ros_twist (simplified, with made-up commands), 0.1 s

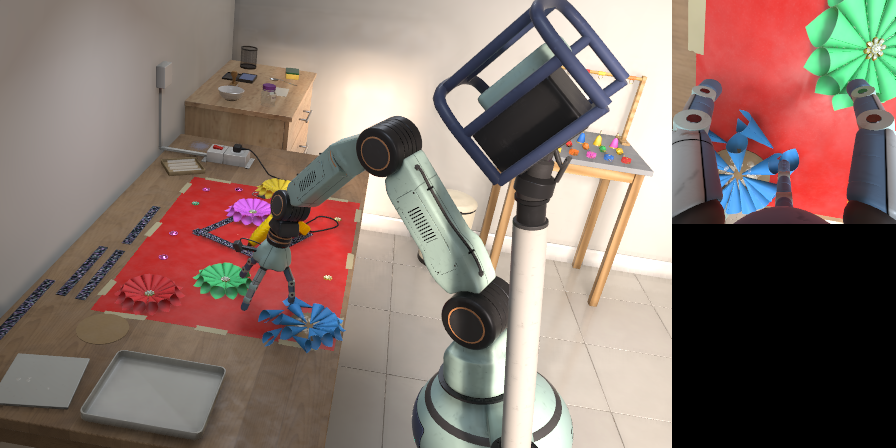R 449 -249 794, 21 5 -98, -25 -96 -10, 142, tips 0 -82 147, 71 41 147, -71 41 146. Base. Camera 218 1137 1722, 4 -89 -45, -99 -11 13

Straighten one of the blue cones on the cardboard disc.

twist: {linear: {x: -0.045, y: 0.066, z: 0.001}, angular: {x: 0.00, y: 0.00, z: 0.00}}
gripper: {position: 0.142}
thumb: {thumb_x: 0.000, thumb_y: 0.000, thumb_z: 0.000}
index: {index_x: 0.000, index_y: 0.000, index_z: 0.000}
middle: {middle_x: 0.000, middle_y: 0.000, middle_z: 0.000}
cmd_vel: {linear: {x: 0.000, y: 0.000}, angular: {z: 0.00}}
